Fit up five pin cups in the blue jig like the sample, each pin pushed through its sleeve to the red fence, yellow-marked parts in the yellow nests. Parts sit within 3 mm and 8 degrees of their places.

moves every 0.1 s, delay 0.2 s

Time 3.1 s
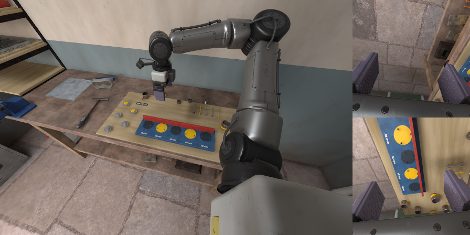C549 R487583360500600500524500597094e568530363 L398567262500600500524500597094e431534189 E424550

hold
E509503
E532511
E565522
E599533
E625541
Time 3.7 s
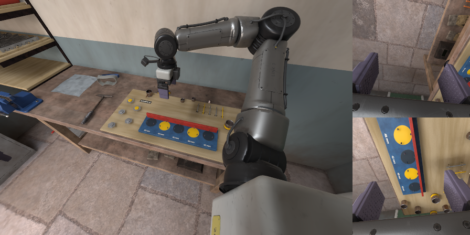C551 R500582361500600500534500594094e582530356 L401566273500600500534500594094e427534196 E430552

E639546
E639546
E625542
E598533
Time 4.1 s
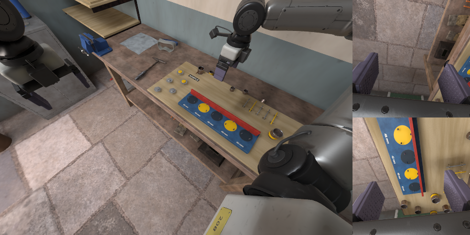C561 R566579345500600500578500563094e633527299 L436563321500600500578500563094e418531243 E461562

E562521
hold
hold
hold
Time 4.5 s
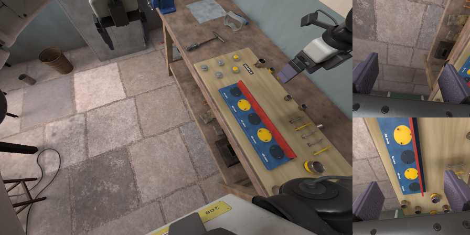C568 R599578319500600500594500534094e647525253 L468562340500600500594500534094e425529271 E480569

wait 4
R501501500500501500500
R502504500500503501500e503505499
R504508499500505501500e505511499
R505513498499508502500e508517499
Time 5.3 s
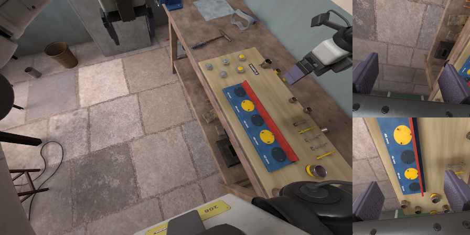C568 R600578318500600500595500532094e647526251 L469562340500600500595500532094e426529272 E481569

R505519498499511502500e510523500
R504524499498513503500e511529502
R501528499498514503500e510534504
R497531500497515503500e509537507
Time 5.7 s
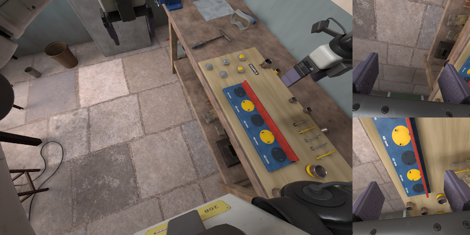C568 R602585318497600500598503519094e651535251 L469562340500600500595500532094e426529273 E481569

R492533501497515503500e507538510
R486534502497514502500e504540515
R480533503497514501500e500540520
R474532505497513501500e496539526
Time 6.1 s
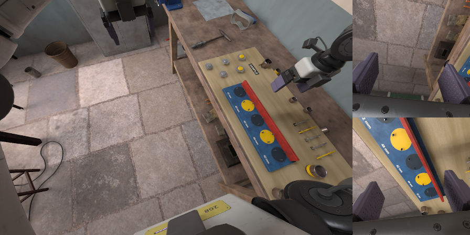C568 R600597318492600497600508497094e654551255 L469562340500600500595500532094e426529273 E481569

R469529506498511500500e492534528
R466524507499510498500e488531531
R466521506499509497500e486525532 Le500500500
R466516507500507497500e485519531
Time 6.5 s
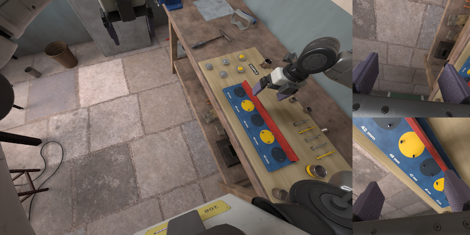C568 R589610320490599495598508480094e651566267 L469562340500600500595500533094e426529273 E481569

R467512507502506496500e483512531
R470509506502506496500e483508528
R475506505503505496500e485505523
R480504503503503496500e486502520
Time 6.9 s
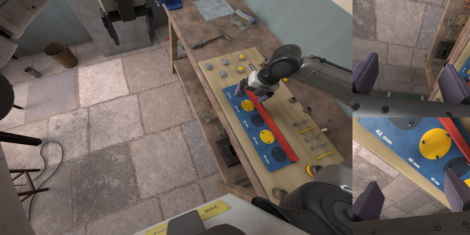C568 R575617323495600496595504469094e644572279 L469562340500600500595500532094e426529272 E481569

R484503502502502497500e488501516
R489501502502502498500e493500510
hold
R498500500
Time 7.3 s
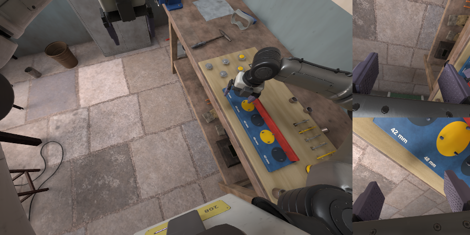C568 R567618324500600500594500465094e639572286 L469562340500600500595500532094e426529273 E481569

R500500500
hold
hold
B500500499
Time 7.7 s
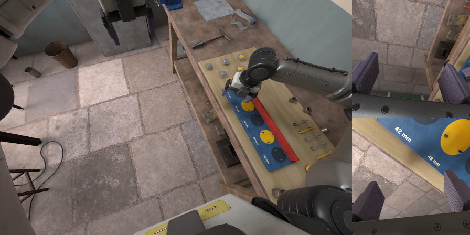C568 R566618324501600501593500464094e639572287 L469562340500600500595500532094e426529272 E481569

B500498494
B500495486
B500492476
B500488466
B501485457
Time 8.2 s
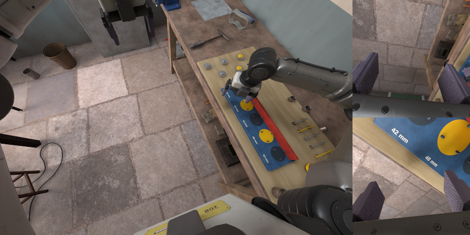C568 R566618324500600501593500464094e640572286 L469562340500600500595500533094e427529274 E481569

R501500500 B501482449
B502479442
B503477435
B505475429
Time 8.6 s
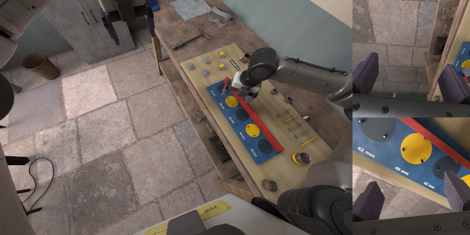C568 R566618324500600501593500464094e642572284 L469562340500600500595500532094e429529275 E481569

B507472425
B508471421
B510470418
B513470415
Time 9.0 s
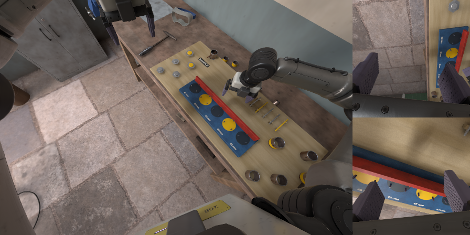C568 R566618324500600501593500464094e643572284 L469562340500600500595500532094e429529276 E481569

B515470415
B516472416
B517474417
B518476420
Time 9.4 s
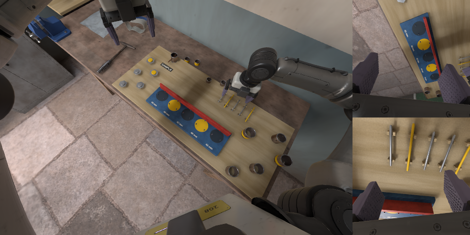C568 R566618324500600501593500464094e642572284 L469562340500600500595500533094e429529276 E481569

B519478424
B518480429
B517483434
B516487440
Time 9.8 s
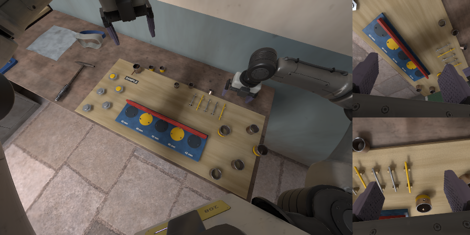C568 R566618324500600501593500464094e642572285 L469562340500600500595500533094e428529276 E481569

B515489448
B513491456
B510493465
B507495474
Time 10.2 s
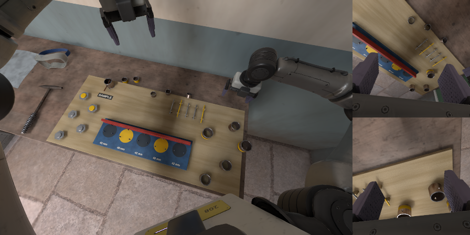C568 R566618324500600501593500464094e640572286 L469562340500600500595500533094e427529275 E481569

B505498483
hold
hold
hold
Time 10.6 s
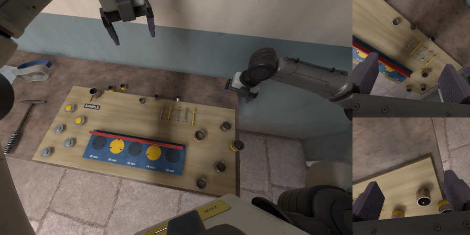C568 R566618324500600501593500464094e639572287 L469562340500600500595500532094e426529273 E481569

hold
hold
hold
hold
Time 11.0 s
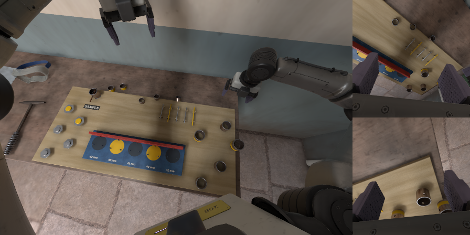C568 R566618324501600501593500464094e639572287 L469562340500600500595500532094e426529273 E481569

hold
R499500500e500495501
R498501500e501491501
R499501500e501487501
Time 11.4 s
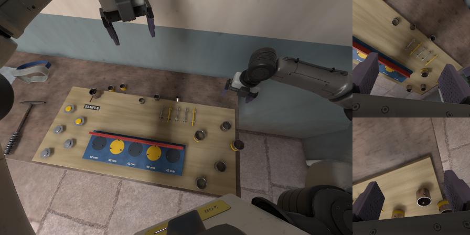C568 R566618324501600501593500464094e639572287 L469562340500600500595500532094e426529273 E481569

R500501499499500501500e501489500
Re502492499
hold
R500500500
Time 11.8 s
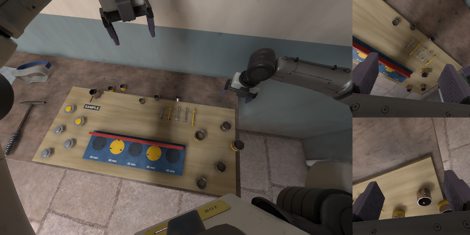C568 R566619324500600500593500464094e639567287 L469562340500600500595500533094e426529273 E481569

hold
hold
R491502501500499500460 L492505496500500500460
R480504503500498500460 L482511491500500500460
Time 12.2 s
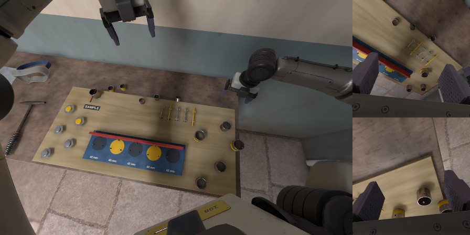C568 R566619324500600500593500464094e639567287 L469562340500600500595500532094e426529273 E481569

R464506505500497500460 L469519485500500500460
R453508507500496500460 L459524480
R445510508500495500460e456504540 L452530476500499500465e449512476
R440511509501494500465e449504540 L448532474e449514472
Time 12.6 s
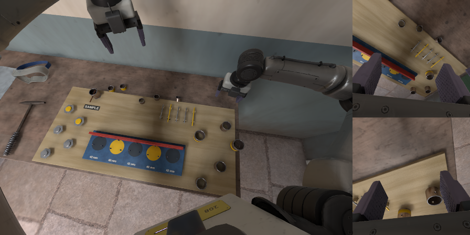C568 R553621326500600500595500468074e629569297 L458569334500600500595500532076e412533268 E481569

R438511509501494500500e445506537 L447533474e452516470
R437511509500494500500e443508532 L447533473e455518468
R439511508500494500500e442508527 L447533473e459518466
R443510508500494500500e445507522 L447533473499499500500e462519465
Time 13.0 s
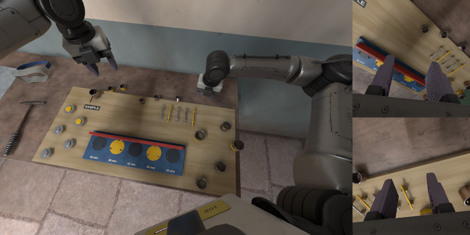C568 R527626330500600500597500476039e607571313 L436583324500600501594500533050e391539255 E481569

R451510507500495500500 L447533473e466519464
R461510506500497500500 L448533474e469517462
R477512503501498500500 L448534474
R490512502 L448533473
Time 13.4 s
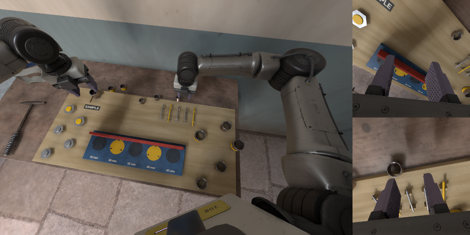C568 R506630333501600500599499483039e586574320 L414596312500600500594500534050e377547240 E481569

R498508501 L448533473500499500500
R500503500 L448533473
L447533474e485514464
L447532474
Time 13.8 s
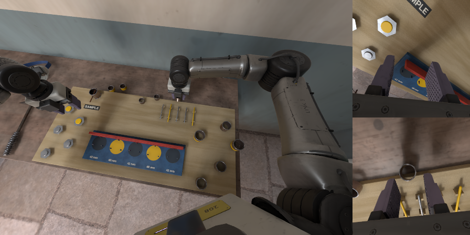C568 R503633333501600501599500484039e583576320 L392611301500600500594500535050e367556224 E481569

L449532474
L451532475500499500500
L459530479
L468526484
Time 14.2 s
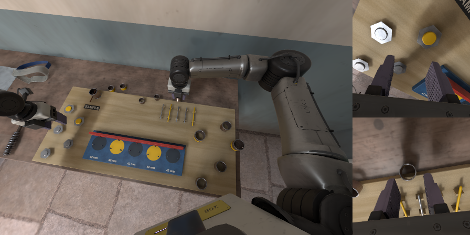C568 R503633333500600501599500484039e583576320 L371624290501600500594500535050e363562211 E481569

L481522491
L492517497
L499510500
hold
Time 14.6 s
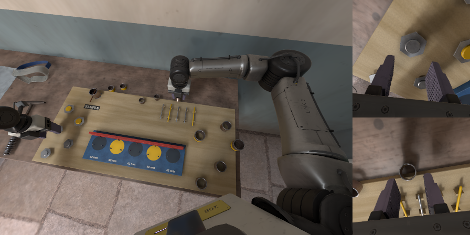C568 R503633333500600501599500484039e583576320 L361634286500600500593500536050e362566207 E481569

L500500500
hold
R500501500498500500500 L500501500
R499504502489500500500 L500506499
R499507505480500501500 L501511499e500500502
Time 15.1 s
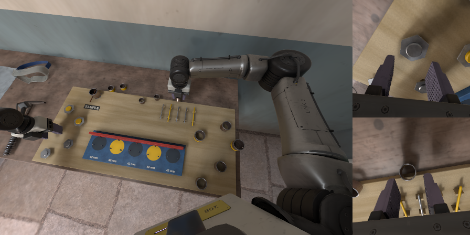C568 R503633333500600501599500484039e583576320 L361635286500600500593500536050e362566207 E481569

R498509506474500501500 L500513499
R498509506472500501500 L500510500
R498509505472500501500 L500507500
R498509503474500501500 L500502500
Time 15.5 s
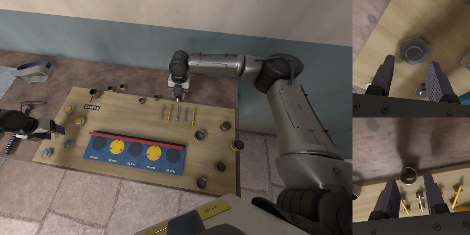C568 R503636335500596471599496485039e578582320 L361639285500600500593500536050e362567208 E481569

R499510499483500500500
R499509496493500500500
R500506496
hold
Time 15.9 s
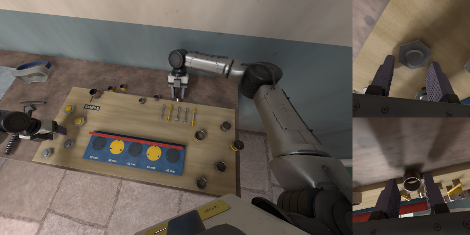C568 R502640336499583444599492486039e572588320 L361640285500600500593500536050e362567208 E481569

hold
R500500500
L500500500500500501460
L500500500500500501460
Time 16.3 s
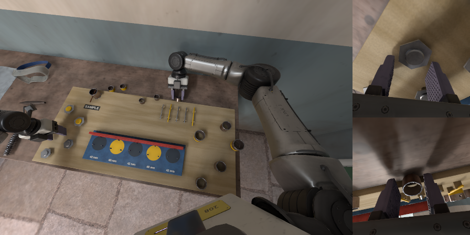C568 R502641335499582443599492487039e572588320 L361640285500600500593500536050e362567208 E481569

L500500500500500500460
hold
L500500500500500500460
L500500500500500500460
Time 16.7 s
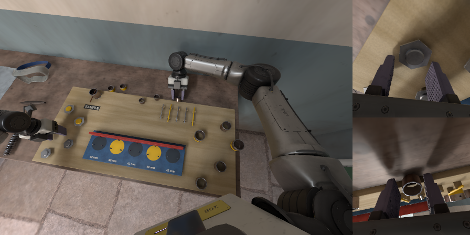C568 R502641335499583444599492486039e572588320 L361640285500600500593500536044e362567208 E481569

L500498500
L501490500
L503480499
L516473496
